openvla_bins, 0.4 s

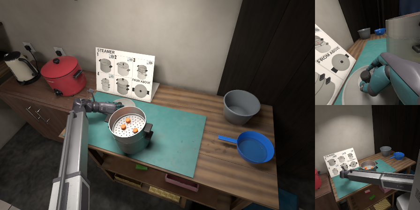R -240 -2 1095, 39 -13 91, 89 31 -34, 16, tips 15 24 122, 15 74 123, 6 36 87, -8 31 78, -18 32 70. Base. Camera 889, -7 -64 -77

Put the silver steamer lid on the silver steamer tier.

128 128 128 128 128 128 0 128 129 128 129 120 127 128 128 128 128 128 128 128 128 128 128 128 128
